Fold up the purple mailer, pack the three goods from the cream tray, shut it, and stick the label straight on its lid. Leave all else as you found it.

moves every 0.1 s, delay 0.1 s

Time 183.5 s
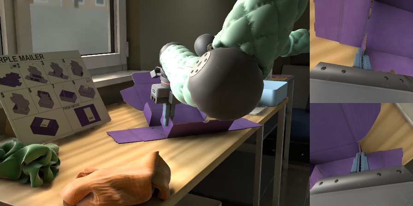C511 R546570595494598517592499538002e669509624 L511575534495599513592500539002e529523401

R507497482524499511500e496502497 L496504512474499488500e470508564
R507500482524498511500e493503495 L496507512475499489500e465497561
R506503483524498511500e491505492 L496508510479499491500e466490552
R506507484521498510500e490507490 L497509508485499493500e475490539
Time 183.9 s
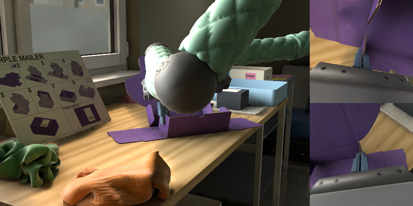C511 R549569588480583552593499538002e668510623 L509576538512595472592500539002e514525427

R505510485520499509500e489508489 L498508505491500496500e484493526
R505513487517499508500e489509488 L499506503498500499500e493497512
R504514490512499505500e492508490
R503513493508499503500e494506492
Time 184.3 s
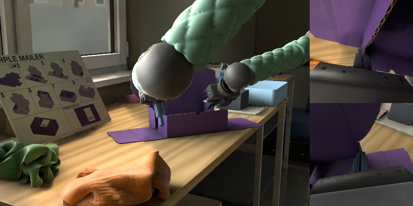C511 R551571583469557576593500538002e663513618 L508577540519587455592500539002e507522439

R501511496503499501500
L500505501
R500508501497498499500
hold
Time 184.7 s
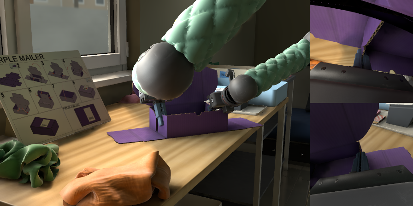C511 R551572581467548581593500538002e661514616 L508577540519587455592500539002e507522439

hold
R500508501501499500500
R500509501506499502500
R499510501508498503500
L500504500503500501526
